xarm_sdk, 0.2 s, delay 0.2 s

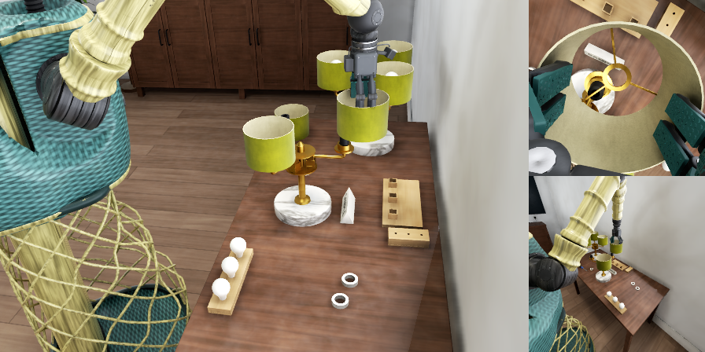R 752 -390 379, 0 -1 -100, -49 -87 1, 97. Base. Camera 0 -1370 937, 35 77 -53, 89 -46 -7
arm.set_servo_cartesian([752.4, -389.7, 379.1, 179.6, -0.3, -29.0])
arm.set_gripper_position(740)
base.move(0.0, 0.0, 0.0)

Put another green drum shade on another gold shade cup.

arm.set_servo_cartesian([757.2, -365.3, 371.0, 179.8, -0.1, -29.0])
arm.set_gripper_position(753)
base.move(0.1, 0.0, 0.0)
